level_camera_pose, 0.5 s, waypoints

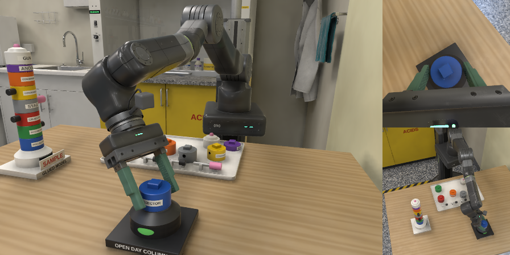R -59 253 438, 43 81 -39, -67 0 -74, 68. Base. Camera 331, 0 28 96, 100 -1 0
R485563359543581461433500426068 B500500500

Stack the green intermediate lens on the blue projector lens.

R482551372542581460430500428071
